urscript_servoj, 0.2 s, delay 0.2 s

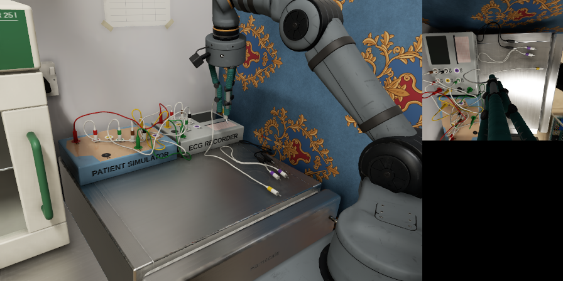R joints 67 -70 41 46 -43 105 19, 600 -165 164, 11 -16 -98, -76 -65 2, 13. Torso joints 687. Camera -55 392 451, 72 -56 -41, -60 -80 5
servoj([1.1651, -1.2237, 0.7163, 0.8091, -0.7462, 1.8363, 0.3344])
rq_move(229)
set_torso([0.687])

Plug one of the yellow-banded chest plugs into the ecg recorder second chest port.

servoj([1.0721, -1.2142, 0.8056, 0.6444, -0.7947, 1.6249, 0.6150])
rq_move(255)
